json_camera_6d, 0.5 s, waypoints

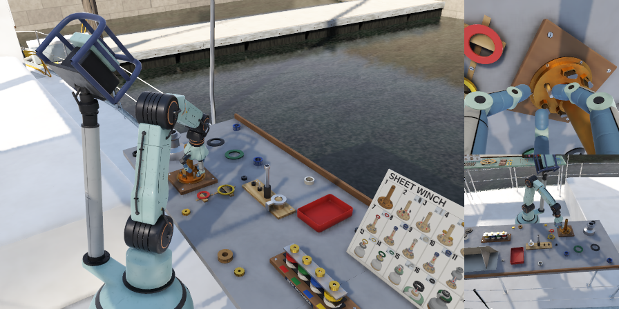R -149 65 1676, -7 75 66, -48 -61 64, 31, tips 0 -24 146, 20 11 146, -20 12 146. Base. Camera 941, -5 -87 -49
{"arm": {"position": [-0.149, 0.065, 1.676], "rotation": [-0.875, 0.268, -0.404, -0.479, -0.605, 0.636], "gripper": 0.031, "thumb": [0.000, -0.024, 0.146], "index": [0.020, 0.011, 0.146], "middle": [-0.020, 0.012, 0.146]}, "base": [0.000, 0.000, 0.000]}

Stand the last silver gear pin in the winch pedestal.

{"arm": {"position": [-0.016, 0.073, 1.636], "rotation": [-0.999, 0.011, 0.033, 0.022, -0.536, 0.844], "gripper": 0.034, "thumb": [0.000, -0.025, 0.146], "index": [0.022, 0.012, 0.146], "middle": [-0.021, 0.013, 0.146]}, "base": [0.000, 0.000, 0.000]}
